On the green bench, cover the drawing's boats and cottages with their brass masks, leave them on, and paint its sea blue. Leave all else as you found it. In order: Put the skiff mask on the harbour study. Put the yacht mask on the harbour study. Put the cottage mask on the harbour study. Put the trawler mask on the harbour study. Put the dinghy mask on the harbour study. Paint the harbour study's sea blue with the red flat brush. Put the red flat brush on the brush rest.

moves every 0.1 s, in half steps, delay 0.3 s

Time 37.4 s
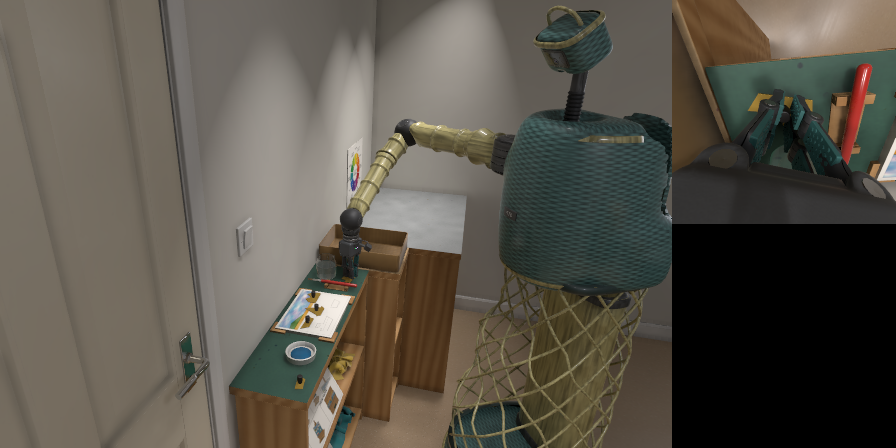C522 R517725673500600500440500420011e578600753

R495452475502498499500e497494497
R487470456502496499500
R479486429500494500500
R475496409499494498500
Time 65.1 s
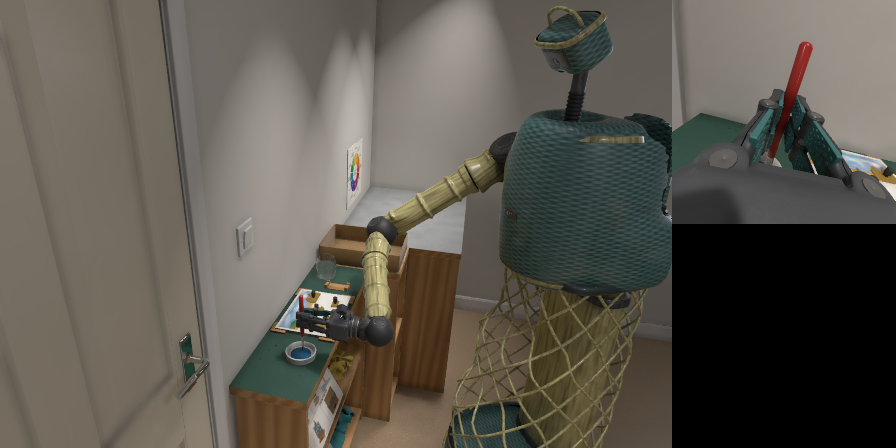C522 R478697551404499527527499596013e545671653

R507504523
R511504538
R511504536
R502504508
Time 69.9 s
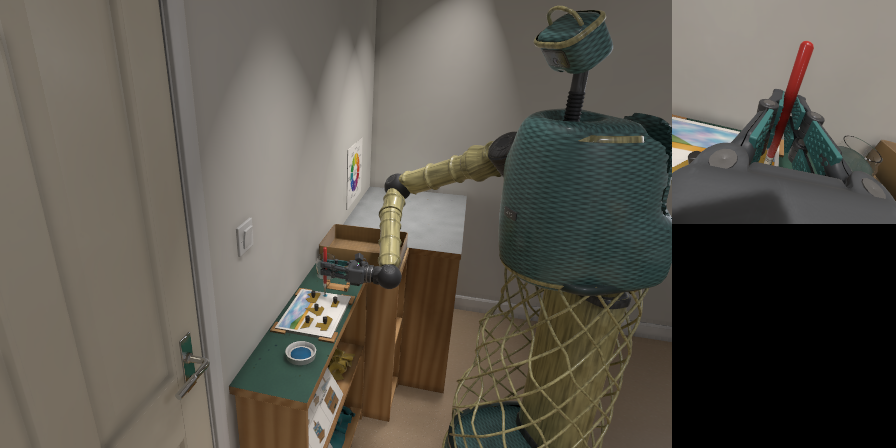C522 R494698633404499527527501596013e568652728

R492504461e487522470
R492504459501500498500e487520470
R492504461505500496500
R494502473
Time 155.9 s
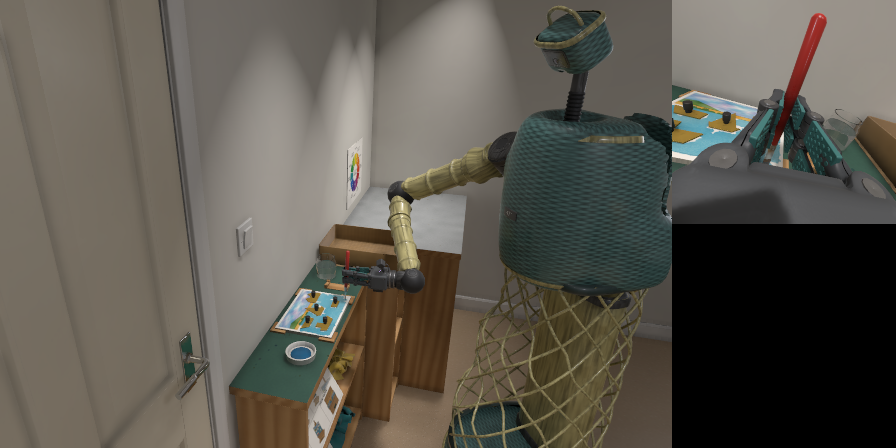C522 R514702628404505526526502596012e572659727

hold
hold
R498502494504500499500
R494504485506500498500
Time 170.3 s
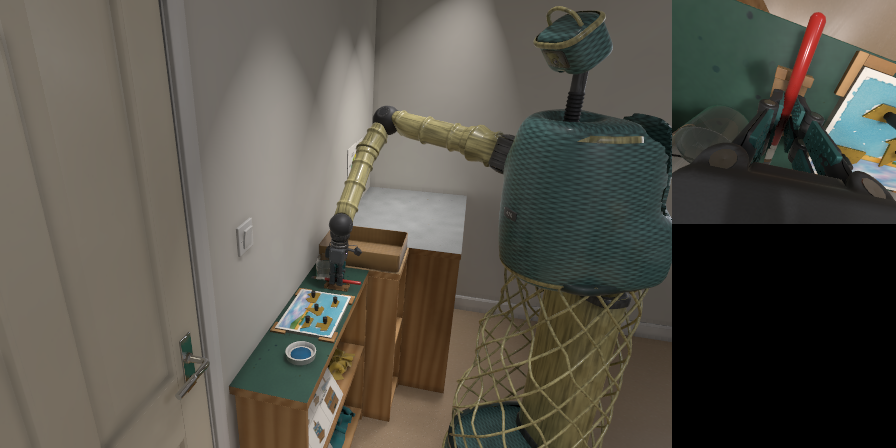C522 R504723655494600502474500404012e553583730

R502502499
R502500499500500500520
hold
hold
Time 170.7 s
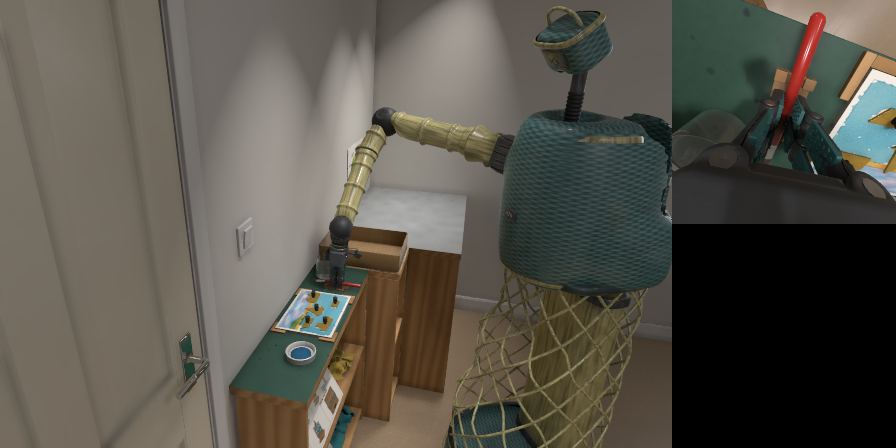C522 R504725655494600502474500404012e552584729

hold
hold
hold
hold
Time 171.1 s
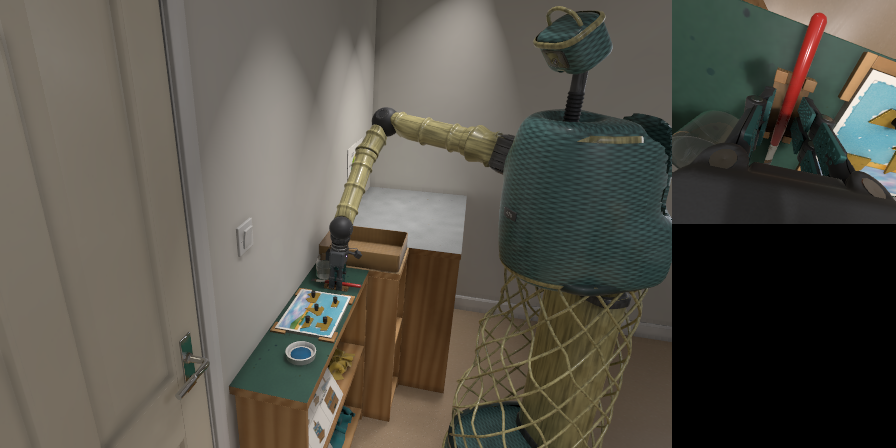C522 R504725655494600502474500404032e552584729

hold
R501488498
R501474498
R502450499
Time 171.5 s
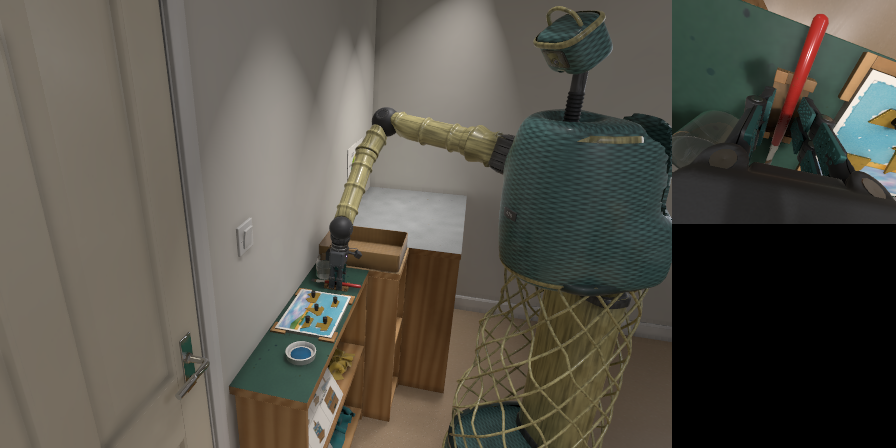C522 R504725655494600502474500404032e552584729

R504432499e529476529
R519424492
R534428488
R551434483
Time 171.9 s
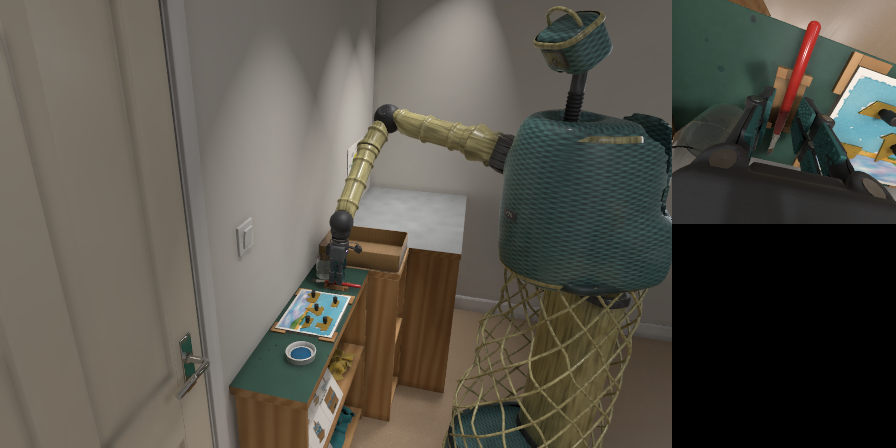C522 R504718655494600502474500404032e554581731

R567440478
R570448477
R563454481
R545466484
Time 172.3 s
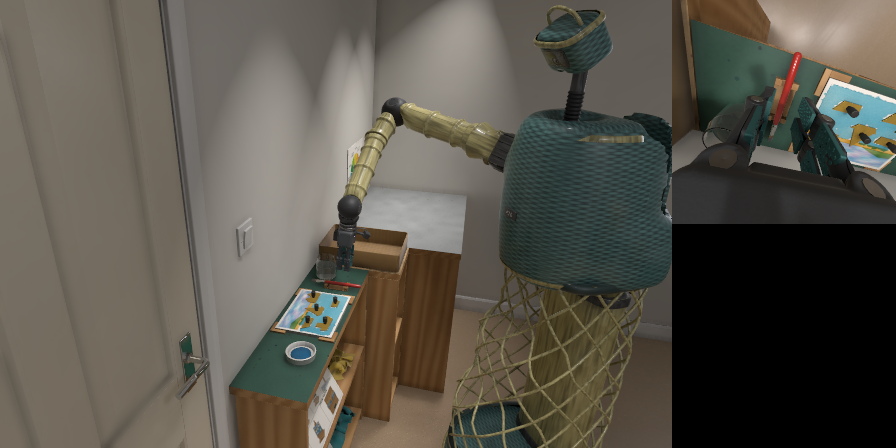C522 R515701652493600502474500404032e564575739

R528480490
R513492494
hold
hold
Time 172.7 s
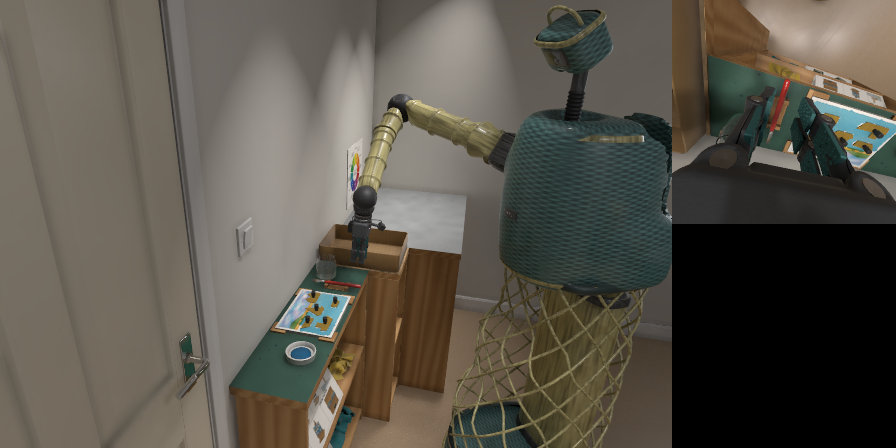C522 R525693649493600502473500404032e569573743

R502500499
Re503508503
hold
hold
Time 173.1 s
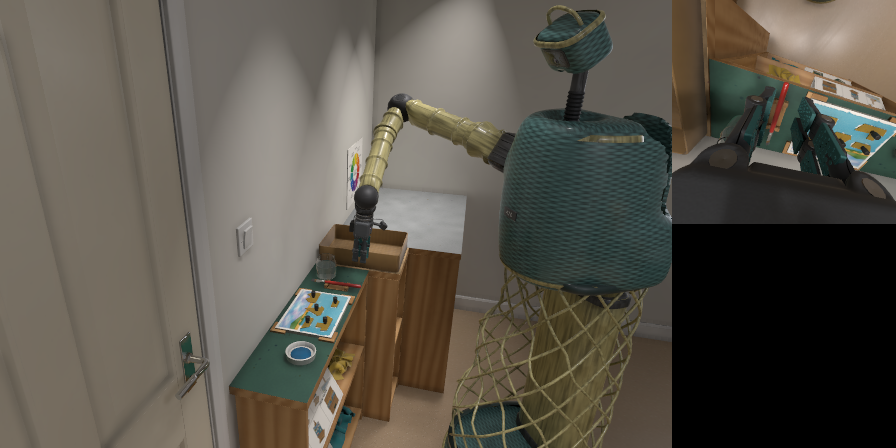C522 R526693649494600502474500404032e569572743

hold
hold
hold
hold
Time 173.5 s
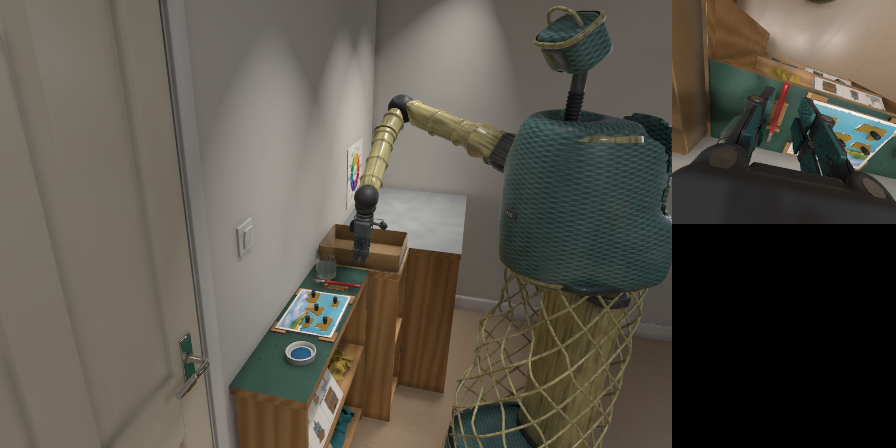C522 R526693649494600502474500404032e569573743

hold
hold
hold
hold
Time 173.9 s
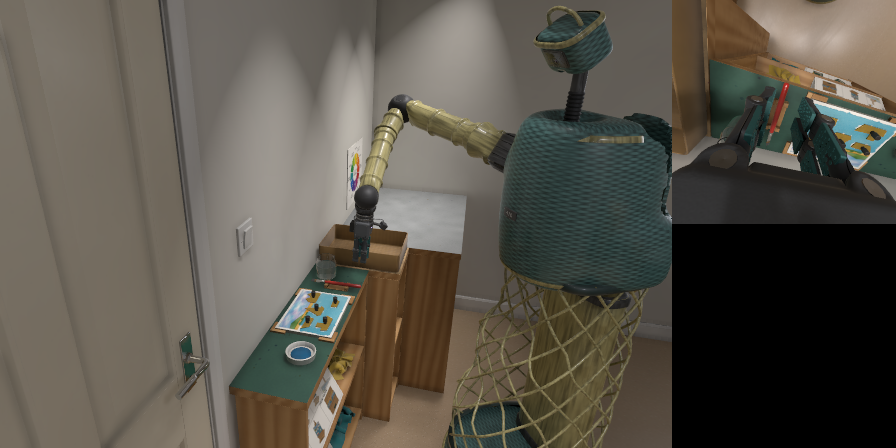C522 R526693649494600502474500404032e569573743

hold
hold
hold
hold
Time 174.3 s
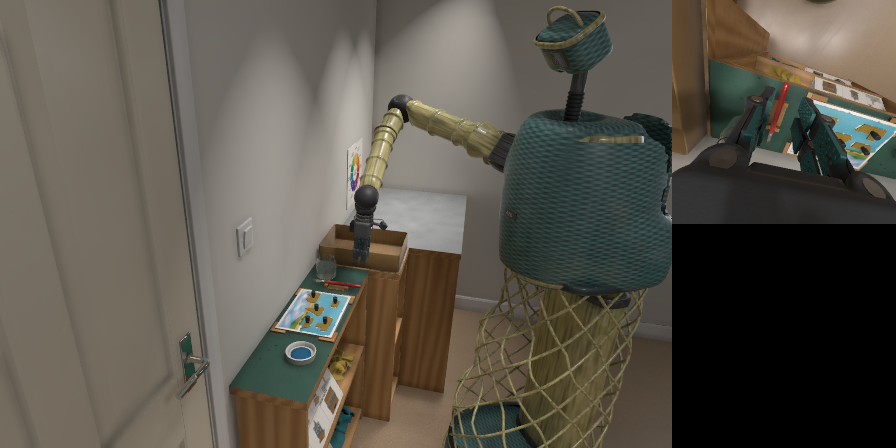C522 R526693649494600502474500404032e569573743

done
